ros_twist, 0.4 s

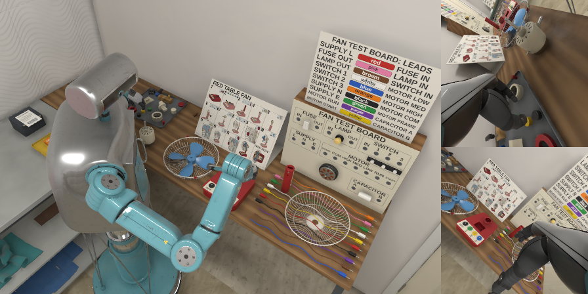R 485 -193 321, -5 -2 -100, 66 75 -5, 96, tips 15 -12 123, 21 106 124, 4 106 125. L 103 590 77, 9 32 -94, -87 48 8, 20, tips 15 -22 124, 15 -71 125, 6 -44 74. Base. Camera 265 -932 1281, 13 69 -71, 99 -16 2

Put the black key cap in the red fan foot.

right_twist: {linear: {x: 0.000, y: 0.000, z: 0.000}, angular: {x: 0.00, y: 0.00, z: 0.00}}
right_gripper: {position: 0.096}
right_thumb: {thumb_x: 0.000, thumb_y: 0.000, thumb_z: 0.000}
right_index: {index_x: 0.000, index_y: 0.000, index_z: 0.000}
right_middle: {middle_x: 0.000, middle_y: 0.000, middle_z: 0.000}
left_twist: {linear: {x: -0.029, y: 0.010, z: -0.047}, angular: {x: -0.01, y: -0.19, z: -0.18}}
left_gripper: {position: 0.020}
left_thumb: {thumb_x: 0.000, thumb_y: 0.000, thumb_z: 0.000}
left_index: {index_x: 0.000, index_y: 0.000, index_z: 0.000}
left_middle: {middle_x: 0.000, middle_y: 0.000, middle_z: 0.000}
cmd_vel: {linear: {x: 0.000, y: 0.000}, angular: {z: 0.000}}
